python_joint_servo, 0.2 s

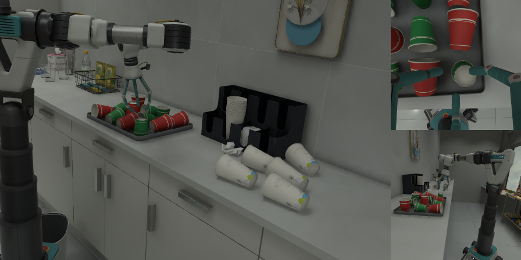R joints 72 99 -80 131 -107 80 22, 320 -421 1031, 16 -16 -97, -96 -25 -12, 54, tips 0 -33 199, 29 16 200, -29 17 200. Torso joints 480. Base. Camera -1334 -697 1486, 95 1 -31, 3 -100 8
arm.servo_j([1.250, 1.719, -1.393, 2.294, -1.863, 1.393, 0.380])
arm.gripper.move(0.054)
arm.move_thumb(0.000, -0.033, 0.199)
arm.move_index(0.029, 0.016, 0.200)
arm.move_middle(-0.029, 0.017, 0.200)
torso.move(0.480)
base.move(0.000, 0.000, 0.000)

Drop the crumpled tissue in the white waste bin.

arm.servo_j([1.279, 1.917, -1.488, 2.170, -1.807, 1.250, 0.077])
arm.move_index(0.029, 0.016, 0.199)
arm.move_middle(-0.028, 0.017, 0.200)
